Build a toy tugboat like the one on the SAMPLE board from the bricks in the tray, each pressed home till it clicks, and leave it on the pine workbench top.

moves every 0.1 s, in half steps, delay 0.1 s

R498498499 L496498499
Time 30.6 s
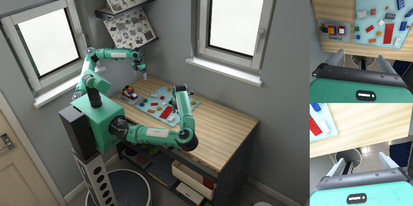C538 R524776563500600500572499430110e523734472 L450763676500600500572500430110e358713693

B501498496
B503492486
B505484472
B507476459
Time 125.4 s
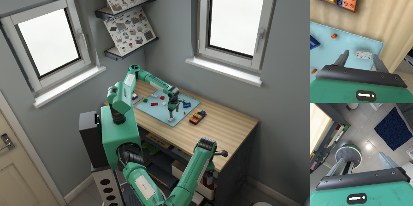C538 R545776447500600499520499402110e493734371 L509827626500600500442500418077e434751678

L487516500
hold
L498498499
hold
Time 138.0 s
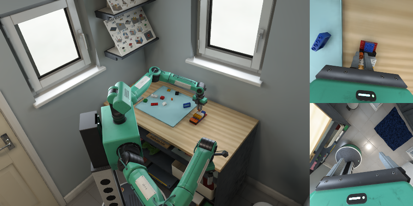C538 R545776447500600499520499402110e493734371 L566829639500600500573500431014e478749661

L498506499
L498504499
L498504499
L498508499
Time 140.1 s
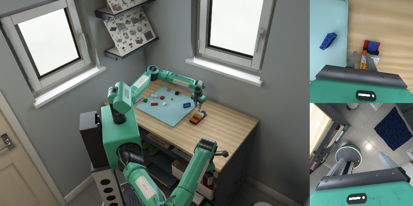C538 R545776446500600500520500402110e493734371 L558823647501600500573500431029e471747666

L426492576e424498538
L426500576e428500533
L426500574
L427502573
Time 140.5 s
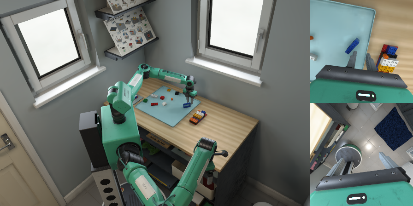C538 R545776447500600499520499402110e493734371 L543823662500600500573500431029e454747674

L426504574
L426506574
L426506574
L426504574
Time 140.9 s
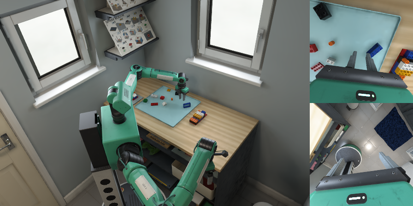C538 R545776447500600499520499402110e493734371 L530824676501600500573500431029e438751678

L427506573
L430510569e446508505
L437514561500502500500
L456516542
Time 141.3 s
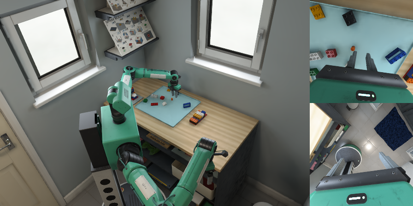C538 R545776447500600499520499402110e493734371 L515827692501600500572499431029e424753679

L475520523
L491512508
hold
L499498497
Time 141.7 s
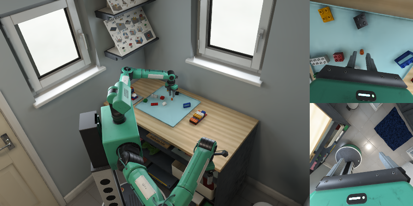C538 R545776447500600499520499402110e493734371 L513830694500600500572500431029e422754679

hold
hold
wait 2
L499496496
hold
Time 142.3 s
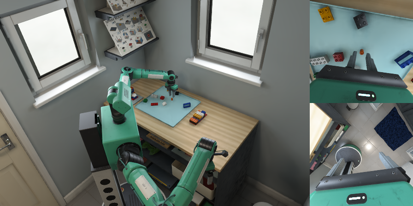C538 R545776447500600499520499402110e493734371 L513830694500600500572500431029e422754679

hold
hold
L500522500
L501544498499500502500
